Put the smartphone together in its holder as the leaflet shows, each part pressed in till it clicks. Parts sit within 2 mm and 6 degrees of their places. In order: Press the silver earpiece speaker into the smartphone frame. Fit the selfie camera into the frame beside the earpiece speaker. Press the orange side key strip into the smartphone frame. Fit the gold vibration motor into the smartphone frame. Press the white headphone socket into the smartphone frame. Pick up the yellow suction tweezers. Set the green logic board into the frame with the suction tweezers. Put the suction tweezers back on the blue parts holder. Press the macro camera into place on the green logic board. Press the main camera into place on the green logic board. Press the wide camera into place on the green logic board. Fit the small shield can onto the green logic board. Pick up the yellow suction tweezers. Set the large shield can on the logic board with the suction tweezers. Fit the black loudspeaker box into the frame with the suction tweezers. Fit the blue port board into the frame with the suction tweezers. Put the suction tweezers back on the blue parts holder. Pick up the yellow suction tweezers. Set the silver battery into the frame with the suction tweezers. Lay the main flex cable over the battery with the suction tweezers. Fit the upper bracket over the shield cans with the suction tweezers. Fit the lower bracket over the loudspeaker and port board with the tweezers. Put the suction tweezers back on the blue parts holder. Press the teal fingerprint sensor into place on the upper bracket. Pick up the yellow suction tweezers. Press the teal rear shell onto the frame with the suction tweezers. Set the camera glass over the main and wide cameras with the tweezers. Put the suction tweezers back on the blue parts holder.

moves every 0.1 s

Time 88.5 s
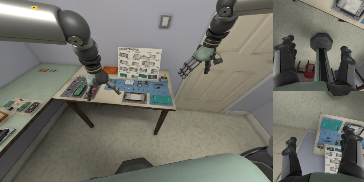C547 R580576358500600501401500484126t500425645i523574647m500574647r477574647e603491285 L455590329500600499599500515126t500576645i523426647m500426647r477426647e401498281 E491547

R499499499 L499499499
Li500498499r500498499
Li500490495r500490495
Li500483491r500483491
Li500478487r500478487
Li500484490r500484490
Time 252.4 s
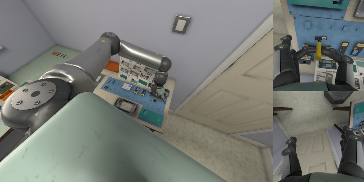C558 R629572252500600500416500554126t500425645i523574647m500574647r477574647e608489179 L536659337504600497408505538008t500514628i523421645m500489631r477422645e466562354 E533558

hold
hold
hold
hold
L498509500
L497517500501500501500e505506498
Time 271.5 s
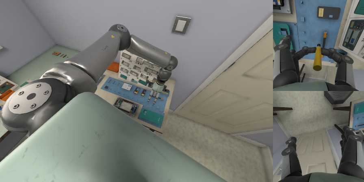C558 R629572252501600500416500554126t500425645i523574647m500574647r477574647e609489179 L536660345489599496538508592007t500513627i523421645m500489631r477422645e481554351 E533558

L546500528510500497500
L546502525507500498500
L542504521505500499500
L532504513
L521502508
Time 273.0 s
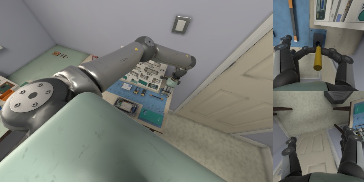C558 R629572252500600500416500554126t500425645i523574647m500574647r477574647e608489179 L562662359492599507538497592007t500513628i523421645m500488632r477422645e505558337 E533558

L497499500
hold
hold
hold
L498502500497500502500
L499504499495500503500
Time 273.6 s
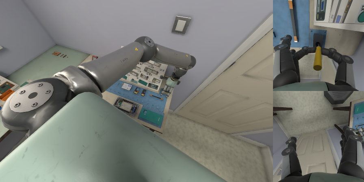C558 R629572252500600500416500554126t500425645i523574647m500574647r477574647e608489179 L562663360490599505538499592007t500514628i523421645m500488632r477422645e506559336 E533558

L500506499496500502500
L499507499
L497508499
L497509499
L498508500
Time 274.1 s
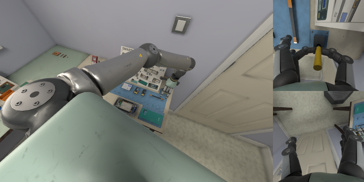C558 R629572252500600500416500554126t500425645i523574647m500574647r477574647e608489179 L562667359488599502538503592007t500514628i523421645m500488632r477422645e509563332 E533558

L499507499m500532470
L499505499
L498503499
hold
hold
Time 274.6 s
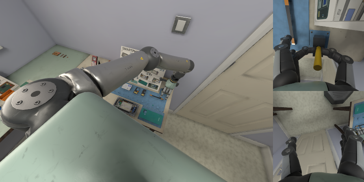C558 R629572252500600500416500554126t500425645i523574647m500574647r477574647e608489179 L562670359488599502538503592007t500514628i523421645m500488632r477422645e510565331 E533558

hold
hold
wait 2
L499499499
L499499498
hold
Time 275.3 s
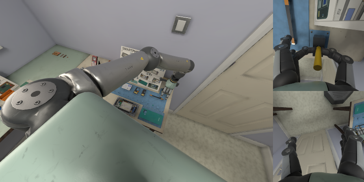C558 R629572252500600500416500554126t500425645i523574647m500574647r477574647e608489179 L562670359488599502538503592007t500514628i523421645m500488632r477422645e510565331 E533558

hold
hold
Lt500490495m500519487
Lt500501500m500501500
Lm500500501
Lt500501500m500499500
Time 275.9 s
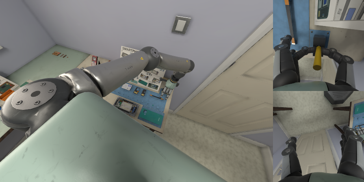C558 R629572252500600500416500554126t500425645i523574647m500574647r477574647e608489179 L562670359488599502538503592010t500515628i523421645m500487633r477422645e510565331 E533558

Lt500501500
Lt500501500m500499499
Lt500505500i500498499m500495499r500498499
Lt500510501i500488493m500490498r500487493
Li500483490r500481489
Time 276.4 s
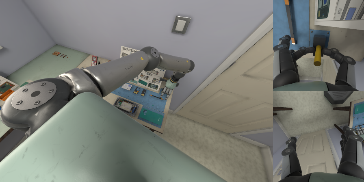C558 R629572252500600500416500554126t500425645i523574647m500574647r477574647e608489179 L562670359488599502538503592022t500521628i523416642m500481631r477416642e510565331 E533558

Lt500505501i500483489m500495499r500481488
Lt500501500i500488491m500499500r500487491
Lt500499500i500492494m500501500r500492493
L497497500499500498500i500494495
L497492499498500496500r500498498
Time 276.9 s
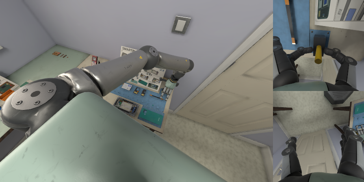C558 R629572252500600500416500554126t500425645i523574647m500574647r477574647e608489179 L562669359490600501538503592027t500523628i523399630m500479630r477401633e509565332 E533558

L497488499496500494500r500496496
L498487499496500493500r500496496
L498490499497500494500
hold
hold
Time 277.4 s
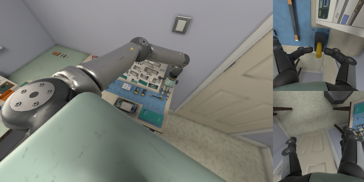C558 R629572252500600500416500554126t500425645i523574647m500574647r477574647e609489179 L562665358499600496539504592027t500523629i523398629m500479630r477402633e500560340 E533558

hold
Lr500496496
hold
hold
Lt500499500m500502500
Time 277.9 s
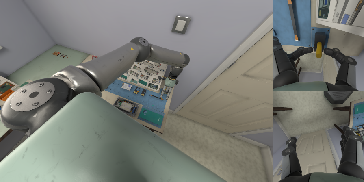C558 R629572252500600500416500554126t500425645i523574647m500574647r477574647e608489179 L562665359499600496539504592027t500523629i523398629m500479630r477402633e500561340 E533558

Lt500495500m500505500
Lr500495496
Lm500505500
Lt500497500m500505500
Lt500497500m500505500
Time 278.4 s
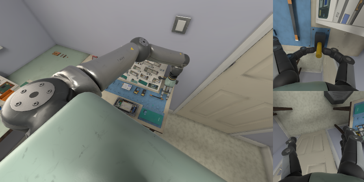C558 R629572252500600500416500554126t500425645i523574647m500574647r477574647e608489179 L562665359499600496539504592016t500519629i523398629m500484630r477399631e500561340 E533558

Lt500497500m500505500
Lt500496500m500505500
Lt500501500m500502500
Lt500494496i500501501m500512493r500501500
Lt500486490i500504504m500523483r500503503
L498499500t500480485i500506505m500529474r500506505
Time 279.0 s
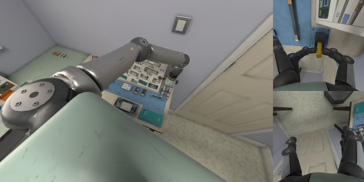C558 R629572252500600500416500554126t500425645i523574647m500574647r477574647e608489179 L562665358499600496539504592008t500516628i523398630m500490630r477401632e500561340 E533558

Li500507506m500527476r500507505
Lt500479486i500506505m500530476r500507505
Li500506505r500507505
Li500506505m500530475r500507504
Lr500507504
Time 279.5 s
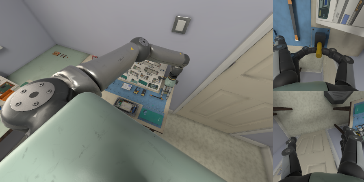C558 R629572252500600500416500554126t500425645i523574647m500574647r477574647e608489179 L562665359499600496539504592008t500515629i523408638m500490630r477410639e500561340 E533558

L498498500
L498494499i500502501r500506503
L498489499
L499483500m500531473r500506503
L498482499
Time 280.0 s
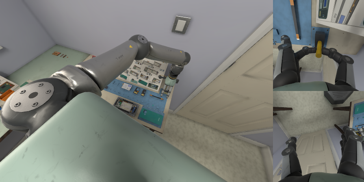C558 R629572252500600500416500554126t500425645i523574647m500574647r477574647e608489179 L562662358499600496539504592007t500515629i523415642m500490631r477418643e499558341 E533558

L498481499
L496482500
L486485502
L471488504
L456494506
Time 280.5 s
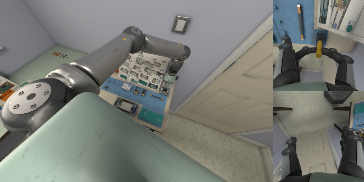C558 R629572252500600500416500554126t500425645i523574647m500574647r477574647e608489179 L558653359499600497539504592007t500515629i523416643m500490631r477421645e491552346 E533558

L444497508499500500500e451492522
L440500508e448493518
L439501509e446496514
L440502508e447497511
L440502509
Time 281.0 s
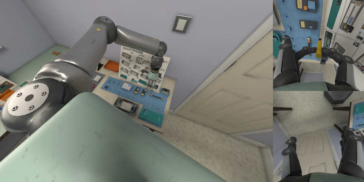C558 R629571252500600500416500554126t500425645i523574647m500574647r477574647e608489179 L525652364499600496539504592007t500515629i523416643m500490631r477421645e461548355 E533558

L439501509
L440502508
L439501509
L440502509
L442503508e455498489
